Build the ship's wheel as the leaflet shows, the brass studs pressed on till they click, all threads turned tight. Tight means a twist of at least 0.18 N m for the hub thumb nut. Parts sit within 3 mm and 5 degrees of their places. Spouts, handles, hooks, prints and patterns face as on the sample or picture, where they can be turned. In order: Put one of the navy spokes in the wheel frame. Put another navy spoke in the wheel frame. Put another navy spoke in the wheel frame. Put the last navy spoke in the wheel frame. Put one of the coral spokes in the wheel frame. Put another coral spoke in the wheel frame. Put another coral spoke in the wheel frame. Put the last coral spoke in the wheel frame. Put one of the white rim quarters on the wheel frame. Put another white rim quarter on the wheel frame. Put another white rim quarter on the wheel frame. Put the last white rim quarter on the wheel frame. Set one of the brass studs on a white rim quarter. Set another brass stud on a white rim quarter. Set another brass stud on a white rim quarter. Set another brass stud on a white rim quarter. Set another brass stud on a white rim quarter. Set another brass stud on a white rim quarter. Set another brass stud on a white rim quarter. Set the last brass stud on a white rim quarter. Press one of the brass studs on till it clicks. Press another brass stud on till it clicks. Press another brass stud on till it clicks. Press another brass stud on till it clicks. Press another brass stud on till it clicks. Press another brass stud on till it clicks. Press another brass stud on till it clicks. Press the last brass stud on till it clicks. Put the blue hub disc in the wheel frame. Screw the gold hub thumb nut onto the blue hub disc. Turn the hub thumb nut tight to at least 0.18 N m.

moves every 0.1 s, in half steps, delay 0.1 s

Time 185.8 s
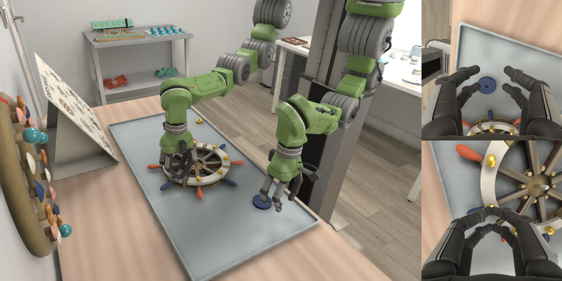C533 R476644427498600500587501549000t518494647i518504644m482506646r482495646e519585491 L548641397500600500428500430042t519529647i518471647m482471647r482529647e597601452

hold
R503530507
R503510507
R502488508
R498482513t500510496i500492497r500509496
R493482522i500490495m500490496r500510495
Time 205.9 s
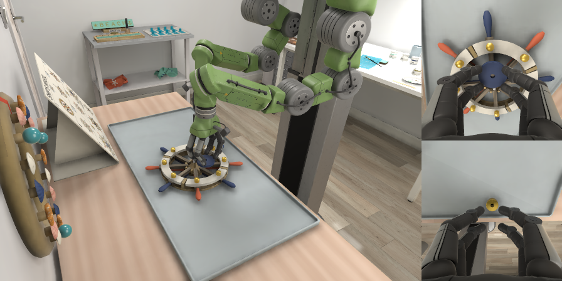C533 R494646531500600500451500587024t519480647i518520647m482519647r482480647e559599570 L494640445501600500429501430033t519525646i518475646m482478646r482526646e564597467

L465498527
L488498511
L498500503
hold
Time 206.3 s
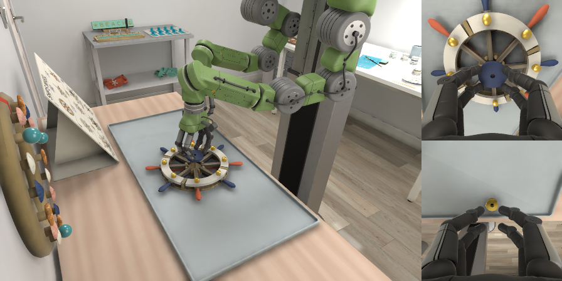C533 R494646531500600500451500587024t519480647i518520647m482519647r482480647e559599570 L489640449501600500429501430033t519525646i518475646m482478646r482526646e560597468

hold
hold
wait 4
R502506501 L502502504
R501514503 L503508507499500502500
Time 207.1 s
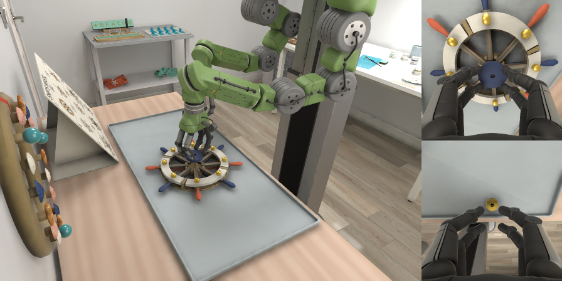C533 R494646531500600500451500587024t519480647i518520647m482519647r482480647e559599570 L489640449500600500429500430033t519525646i518475646m482478646r482526646e560597468

R499518502e500520500 L504510505e505506503
R499518502e498514499 L502510501e502506501
R502518501 L502512501
R502516501 L502514501
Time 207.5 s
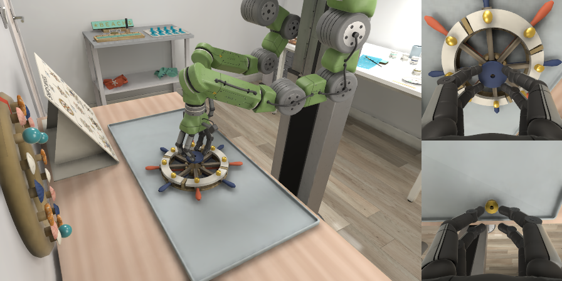C533 R494650532500600500451500587024t519480647i518520647m482519647r482480647e559602570 L489642450500600500429500430033t519525646i518475646m482478646r482526646e561599468

R502514501 L502516501
R502508501 L502516501
L503516499
L503516499
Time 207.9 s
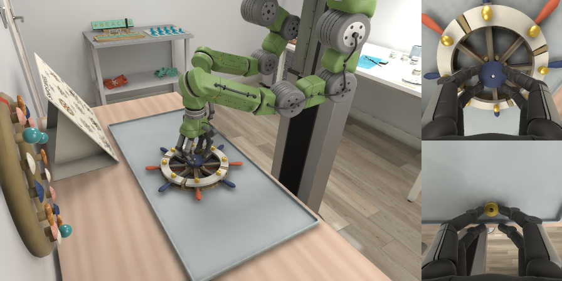C533 R494652532500600500451500587024t519480647i518520647m482519647r482480647e559603570 L489646450500600500429500430033t519525646i518475646m482478646r482526646e562601468

L502512501
L502506501
L502502501
hold
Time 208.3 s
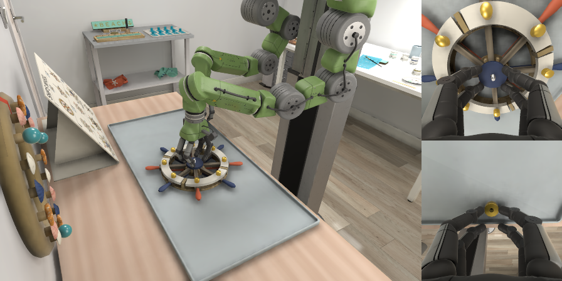C533 R494652532500600500451500587024t519480647i518520647m482519647r482481647e559603570 L489648450499600500429500430033t519525646i518475646m482478646r482526646e562602468

hold
Rt500505500i500494500m500495500r500505500 L503500499t499492498i500514496m500512496r500485496
L503498499t499496499i500507498m500505498r500492498
Rt500501500i500499500m500495500r500505500 L502496501t499501500i500499500m500497500r500499500
Rt500499499m500495500r500505500 L502492501t499503501i500497501m500494501r500502501
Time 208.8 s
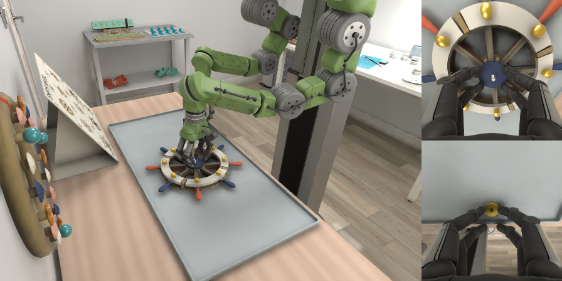C533 R494652532500600500451500587021t519482647i518519648m482515647r482485647e559603570 L489648450500600500429500430034t519525646i518475646m482477645r482526646e562602468

Rm500495500r500505500 L502484501t500503501i500496501m500494501
Ri500499499m500495500r500505500 L502478501r500502500
Rm500495500r500505500 L502476501i500499500
Rm500495500r500505500 L500476500
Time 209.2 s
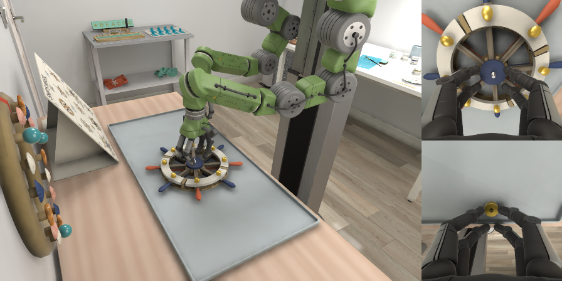C533 R494652532500600500451500587022t519481646i518519647m482510647r482490647e559603570 L489644450499600500429500430040t519528647i518472647m482472646r482528647e562600468

Rm500495500r500505500 L501482498
Rt500506498i500491497m500492496r500508496 L502490501
L502496501
Ri500491497m500493496r500507496 L502498501
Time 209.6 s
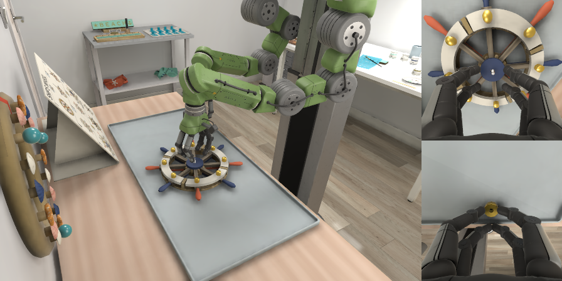C533 R494652532500600500451500587016t519483646i518516646m482506646r482494646e559603570 L489642450500600500429500430040t519528647i518472647m482472646r482528646e561599468

Rt500504499i500493498
Rt500504499i500493498m500492497r500508497
Rt500504499i500492497m500491496r500509496
Rt500505499i500491497m500490496r500510496
R502500501t500505498i500490496m500488495r500512495 L503498499
R502488501t500506498i500488496m500487494r500513494 L506498492
R501470498t500507497i500487495m500486493r500514493e495498497 L511500483
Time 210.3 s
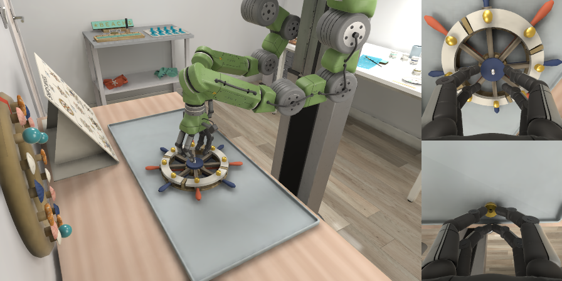C533 R494652532500600500451500587012t519485645i518514645m482506646r482494646e559602570 L489641450500600500429500430040t519528647i518472647m482472646r482528646e561599468

R501448491t500509497i500486494m500485492r500515492e486498493 L522500467
R501438477500496500500t500510496i500485493m500484491r500516491e476496489 L531498449
R500448442500486500500i500484493m500483491r500517491e457498479 L536496438
R497468407500478500500t500511495i500483492m500481490r500519490 L538500434
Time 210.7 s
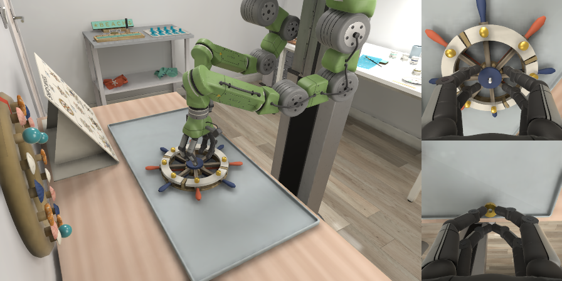C533 R494642528500600500449500586012t519485646i518513645m482505645r482495645e554602568 L493641441499600500429500430040t519528647i518472647m482472646r482528646e565598465

R495484384500474500500t500512494i500482491m500480489r500520489 L538500434
R494492374500472500500t499513494i500481490m500479488r500521488 L537500436
R497498371499470502500t499514494i500479490m500478488r500522488 L537500436
R497498371497470501500t500515493i500478489m500477487r500523487 L537498436
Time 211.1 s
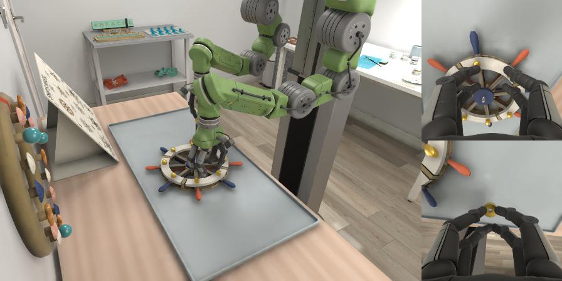C533 R492639504500600501433499575012t519485645i518513645m482505645r482495645e541601555 L501641428499600500429500430040t519528647i518472647m482472646r482528646e568598462

R495498372497470501500t500516493i500477488m500476486r500524486 L540498435
R494496371497470501500t500517492i500476487m500475485r500525485e454476410 L539498437e505500489
R494498371497470501500t500518491i500475486m500474484r500526484 L539500437e505494477
R494498374497472501500t500519491i500474486m500473483r500527483 L536498438
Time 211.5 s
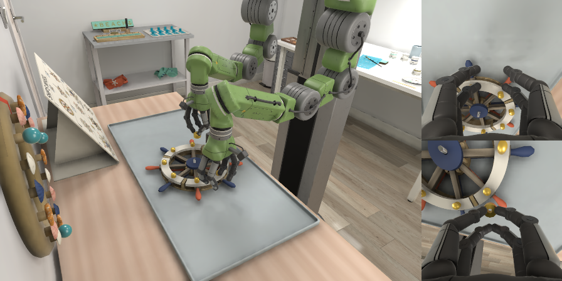C533 R491639477500600502419499558012t519485645i518513645m482505645r482495645e531596536 L509641414499600500429500430040t519528647i518472647m482472646r482528646e570597457

R496500390497474501500i500473485m500472482r500528482 L534498445
R497498410494478501500t500520490i500472484m500471481r500529481 L527498455
R497498443494486501500t500521489i500471483m500470480r500530480 L518498473
R497498472t500522489i500469482m500469479r500531479 L510496488
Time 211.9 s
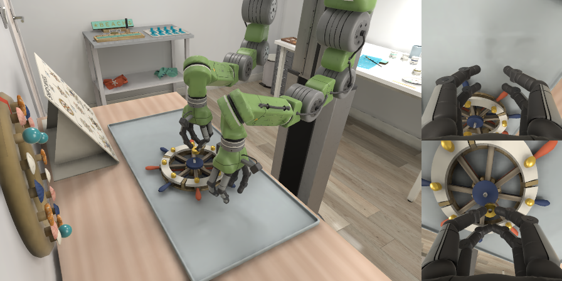C533 R490639455500600501410499543012t519485645i518513645m482505645r482495645e526592521 L515642402499600501429500430040t519528647i518472647m482472646r482528646e571596453

R498498492497498501500
Rt499523488i500467480m500467477r500533477
R501500503t499524487i500466479m500466476r500534476
hold
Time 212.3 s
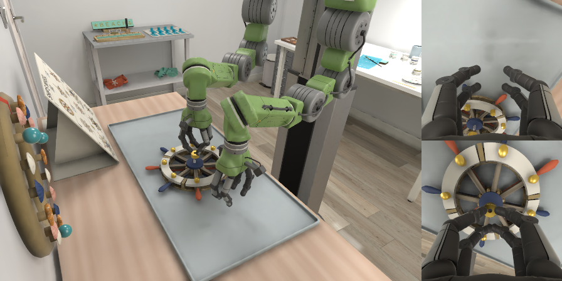C533 R490639453500600500409500542012t519485645i518513645m482505645r482495645e525592520 L516641402500600500429500430040t519528647i518472647m482472646r482528646e571596453

Rt500526486i500465477m500465474r500535474
Rt500526485i500464476m500464473r500536473
Rt500527485i500463475m500463472r500537472
Rt500528484i500462474m500462471r500538471 L501498503
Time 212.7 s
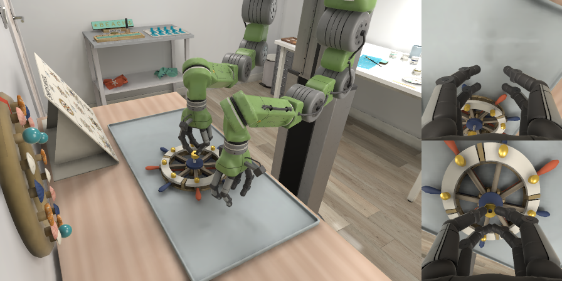C533 R490639453500600500409500542012t518485645i518513645m482505645r482495645e525592520 L516641401500600500429500430040t519528647i518472647m482472646r482528646e571596453

Ri500461473m500462470r500539470
Rt500529483i500460472m500461469r500539469
Rt500530482i500459471m500460468r500540468
Rt500531481i500458469m500459466r500541466
hold
Rt500532480i500457467m500458464r500542464
hold
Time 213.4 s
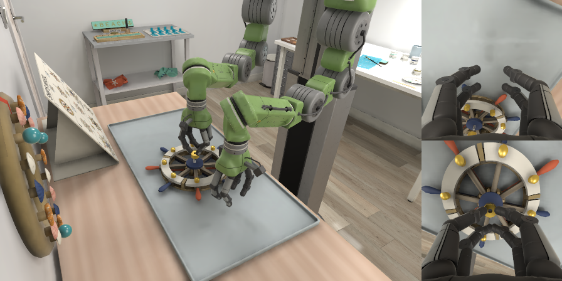C533 R490639453500600500409500542012t519485645i518513645m482504645r482495645e525592520 L516641401500600500429500430040t519528647i518472647m482472646r482528646e571596453

hold
hold
R499508504 L499498504
R499516504
R499518504
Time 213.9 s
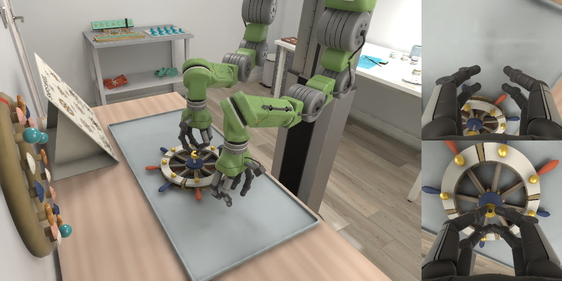C533 R490640453500600500409500542012t519485645i518513645m482504645r482495645e525593520 L516641402500600500429500430040t519528647i518472647m482472646r482528646e571596453

R501514503
R501514503
R501512503
hold
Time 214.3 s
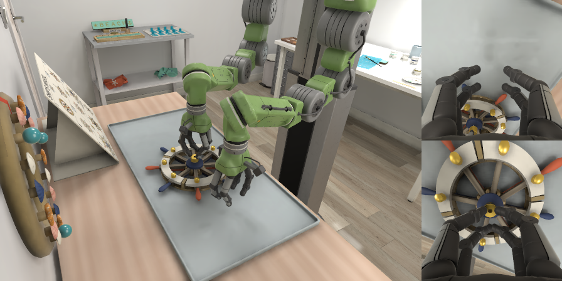C533 R490643453500600500409500542012t519485645i518513645m482504645r482495645e525595520 L516642402500600500429500430040t519528647i518472647m482472646r482528646e571596453

hold
R503500502500526500500 L502498501
R507498500501558498500
R511498498501588498500
